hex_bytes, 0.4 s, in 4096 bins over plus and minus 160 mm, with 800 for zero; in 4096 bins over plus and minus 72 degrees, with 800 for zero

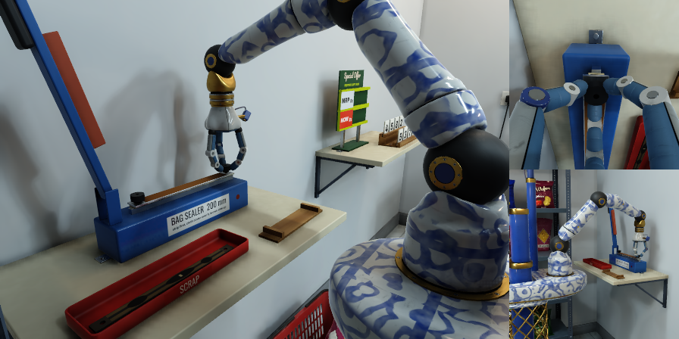R -79 232 822, 0 100 -1, 37 -1 -93, 20, tips 0 -17 146, 17 10 146, -15 10 146. Base. Camera 1194, 0 29 96, 100 1 0

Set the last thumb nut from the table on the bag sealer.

814809801803802BC9F5E8067F480680D80C80D800800800800800800
